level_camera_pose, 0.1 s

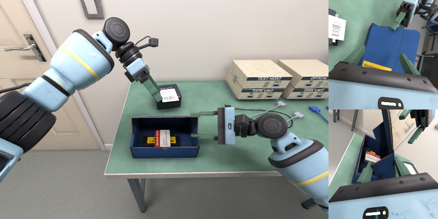R 103 365 326, -93 25 25, 0 -71 70, 59. L -23 284 395, 57 78 -26, 8 -37 -93, 98. Base. Head -1 42. Camera 488, 0 67 74, 100 0 0
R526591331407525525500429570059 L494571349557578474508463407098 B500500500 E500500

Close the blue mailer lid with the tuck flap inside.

R526591331407525525500429570053 L507573344567564463507444417106
